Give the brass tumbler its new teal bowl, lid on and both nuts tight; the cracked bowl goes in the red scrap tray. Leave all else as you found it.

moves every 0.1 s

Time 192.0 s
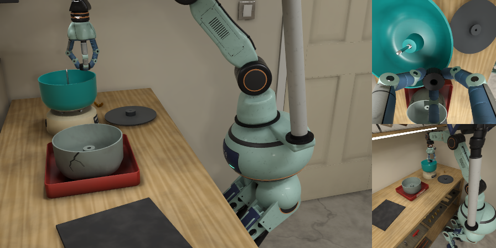C523 R410588585500600499598500482029t500477646i519511646m481511646e498524586

R475500507
R475500507
R475500507
R476500506
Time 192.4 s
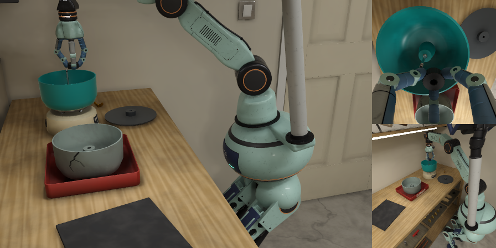C523 R399588588500600499598500482029t500477646i519511646m481511646e487534588

R479501505
R485501504
R492501502
hold
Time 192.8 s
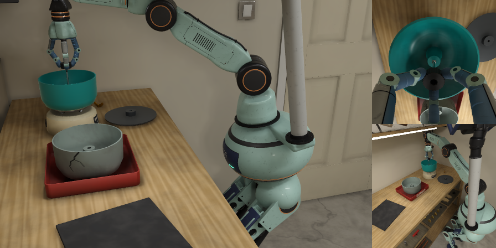C523 R394588589500600499598500482029t500477646i519511646m481511646e479545589

R500500500
hold
hold
R500504500
R500508500
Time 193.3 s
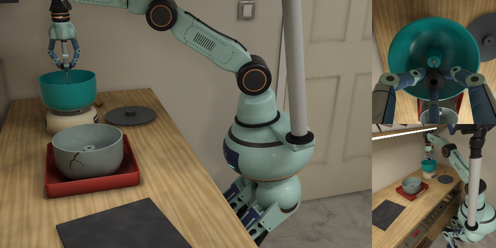C523 R394589589500600499598500482029t500477646i519511646m481511646e479545589

R500509500
R500510500
R500513500
R500515500
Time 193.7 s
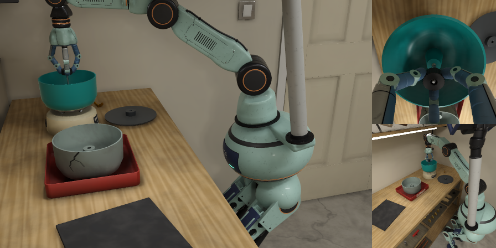C523 R394594589500600499598500482029t500477646i519511646m481511646e480543589

R500518500
R500520500
R500517500i476483485
R500513500
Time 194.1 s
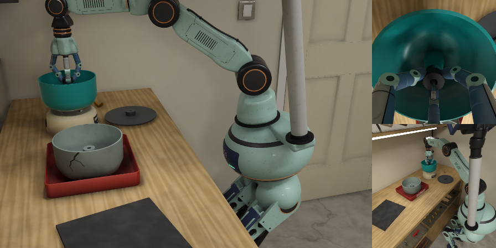C523 R394602589500600499598500482029t500477646i520511646m481511646e481542589

R500509500
R500506500
R500503500
hold
hold
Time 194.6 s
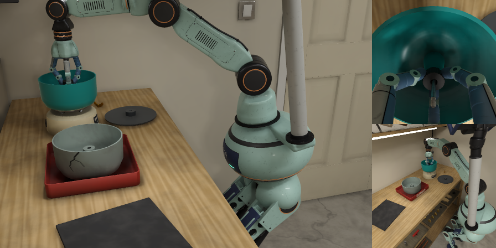C523 R394604589500600499598500482029t500477646i520511646m481511646e481542589

R500502500500523500500
R500502500500547500500
R500502500500556499500
R500502500500557499500
